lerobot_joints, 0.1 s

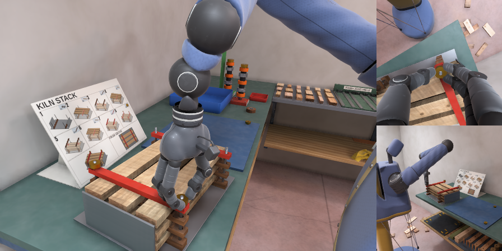R joints 119 -5 -98 115 -69 21 137, 470 251 1010, 1 0 -100, 27 96 0, 15, tips 0 -20 176, 15 18 177, -15 19 178. Torso joints 623. Base. Camera 193 617 1372, 55 -74 -39, -79 -61 5
{"j1.pos": 119.0, "j2.pos": -4.6, "j3.pos": -97.6, "j4.pos": 114.7, "j5.pos": -68.7, "j6.pos": 21.4, "j7.pos": 137.1, "grip.pos": 10, "thumb_x.pos": 0.0, "thumb_y.pos": -19.5, "thumb_z.pos": 175.6, "index_x.pos": 15.2, "index_y.pos": 17.5, "index_z.pos": 177.3, "middle_x.pos": -15.2, "middle_y.pos": 19.3, "middle_z.pos": 177.7, "t1.pos": 623.0, "forward.pos": 0.0, "left.pos": 0.0, "turn_left.pos": 0.0}

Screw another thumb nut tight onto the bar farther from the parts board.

{"j1.pos": 118.7, "j2.pos": -4.6, "j3.pos": -97.4, "j4.pos": 114.6, "j5.pos": -69.1, "j6.pos": 21.5, "j7.pos": 153.5, "grip.pos": 1, "thumb_x.pos": 0.0, "thumb_y.pos": -0.7, "thumb_z.pos": 167.7, "index_x.pos": 15.2, "index_y.pos": 3.6, "index_z.pos": 172.3, "middle_x.pos": -15.2, "middle_y.pos": 2.4, "middle_z.pos": 171.7, "t1.pos": 622.7, "forward.pos": -0.1, "left.pos": 0.0, "turn_left.pos": 0.0}
